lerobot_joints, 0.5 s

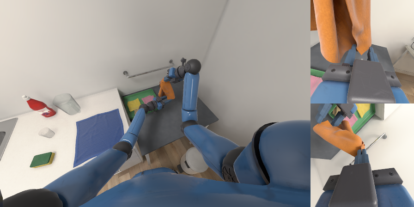R joints 7 34 113 29 -109 -157, 641 -183 1180, 57 39 -72, 3 87 49, 2. L joints -26 28 58 86 -43 -90, 625 -214 988, 36 -93 -10, -93 -36 0, 38. Torso joints 711. Base. Head -10 52. Camera 104 -13 1630, 60 -11 -79, -17 -98 0
{"right_j1.pos": 7.2, "right_j2.pos": 34.0, "right_j3.pos": 113.1, "right_j4.pos": 29.2, "right_j5.pos": -109.0, "right_j6.pos": -157.1, "right_grip.pos": 2, "left_j1.pos": -25.7, "left_j2.pos": 27.6, "left_j3.pos": 58.4, "left_j4.pos": 85.7, "left_j5.pos": -42.9, "left_j6.pos": -89.6, "left_grip.pos": 40, "t1.pos": 711.3, "forward.pos": 0.0, "left.pos": 0.0, "turn_left.pos": 0.0, "pan.pos": -10.1, "tilt.pos": 52.1}

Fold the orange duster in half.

{"right_j1.pos": 7.2, "right_j2.pos": 33.9, "right_j3.pos": 113.1, "right_j4.pos": 29.2, "right_j5.pos": -109.0, "right_j6.pos": -157.1, "right_grip.pos": 4, "left_j1.pos": -25.7, "left_j2.pos": 27.5, "left_j3.pos": 58.7, "left_j4.pos": 85.4, "left_j5.pos": -42.9, "left_j6.pos": -89.3, "left_grip.pos": 27, "t1.pos": 711.3, "forward.pos": -0.2, "left.pos": -0.1, "turn_left.pos": 0.0, "pan.pos": -10.1, "tilt.pos": 52.1}
